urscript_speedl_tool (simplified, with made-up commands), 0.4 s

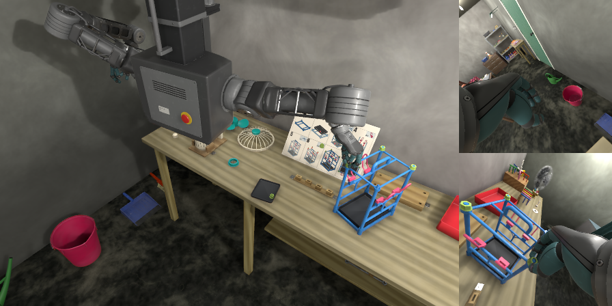R 444 785 889, 0 100 0, 62 0 -78, 10, tips 15 35 124, 24 60 125, 6 60 125, -10 43 55. L -545 625 1368, -1 100 0, 77 1 63, 26, tips 15 -26 124, 24 -68 126, 6 -67 125, -10 -40 66. Base. Camera 1078, -2 63 78, 100 3 0

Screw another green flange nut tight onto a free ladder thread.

right: speedl(in_tool([-0.001, 0.000, 0.001, -0.02, -0.01, 1.80]), a=5)
right: rq_move(255)
right: set_thumb([0.000, 0.000, 0.000])
right: set_index([0.000, 0.000, 0.000])
right: set_middle([0.000, 0.000, 0.000])
right: set_ring([0.000, 0.000, 0.000])
left: speedl(in_tool([0.000, 0.000, 0.000, 0.00, 0.00, 0.00]), a=5)
left: rq_move(184)
left: set_thumb([0.000, 0.000, 0.000])
left: set_index([0.000, 0.000, 0.000])
left: set_middle([0.000, 0.000, 0.000])
left: set_ring([0.000, 0.000, 0.000])
set_base([0.000, 0.000, 0.000])
